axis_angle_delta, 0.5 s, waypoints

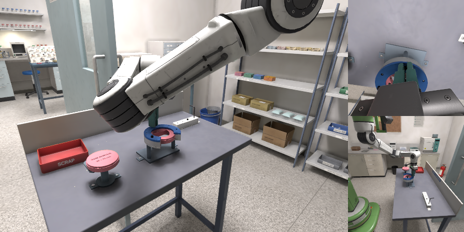R 744 16 120, 1 0 -100, 38 -92 0, 8. Base. Camera 123 438 441, 71 -61 -36, -64 -76 2

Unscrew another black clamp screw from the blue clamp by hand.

position: -0.1 0.0 0.0; rotation: 0.00 0.00 1.00 62.9; gripper: 0.0
